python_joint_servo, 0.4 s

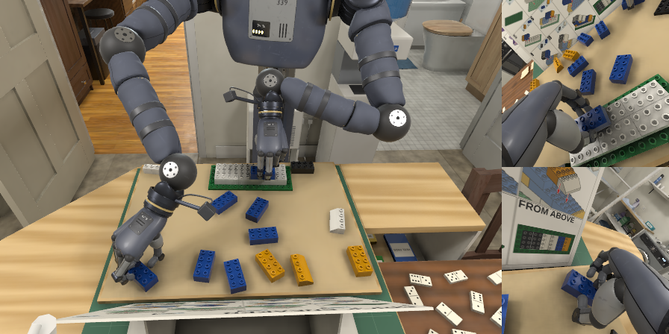R joints 81 14 -117 61 -139 60 -76, 720 -156 25, 17 -9 -98, 87 -45 20, 19, tips 17 23 107, 17 70 108, 6 44 74, -10 41 66, -21 39 59. L joints 45 22 -81 126 11 -112 96, 389 36 58, 1 -1 -100, -97 -24 0, 25, tips 13 -26 124, 23 -65 125, 5 -66 125, -10 -43 56, -22 -41 51. Torso joints 787. Base. Camera 1032 123 618, -75 -14 -65, -20 98 2
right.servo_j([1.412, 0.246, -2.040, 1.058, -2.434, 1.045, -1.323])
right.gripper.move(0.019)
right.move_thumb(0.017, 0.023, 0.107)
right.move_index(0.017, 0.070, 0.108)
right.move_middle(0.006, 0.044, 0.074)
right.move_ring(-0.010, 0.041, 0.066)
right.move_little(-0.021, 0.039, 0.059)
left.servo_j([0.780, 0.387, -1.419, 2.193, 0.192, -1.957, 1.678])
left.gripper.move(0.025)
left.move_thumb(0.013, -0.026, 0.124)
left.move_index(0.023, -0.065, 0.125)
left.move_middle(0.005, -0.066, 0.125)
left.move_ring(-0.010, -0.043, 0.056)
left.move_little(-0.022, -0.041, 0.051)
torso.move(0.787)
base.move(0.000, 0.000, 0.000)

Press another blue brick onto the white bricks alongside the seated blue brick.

right.servo_j([1.413, 0.247, -2.040, 1.061, -2.434, 1.046, -1.322])
right.gripper.move(0.011)
right.move_thumb(0.018, 0.028, 0.106)
right.move_index(0.018, 0.065, 0.108)
right.move_middle(0.006, 0.044, 0.075)
right.move_little(-0.021, 0.039, 0.060)
left.servo_j([0.780, 0.387, -1.418, 2.195, 0.196, -1.960, 1.675])
left.gripper.move(0.018)
left.move_thumb(0.014, -0.025, 0.124)
left.move_index(0.023, -0.066, 0.125)
left.move_middle(0.006, -0.067, 0.125)
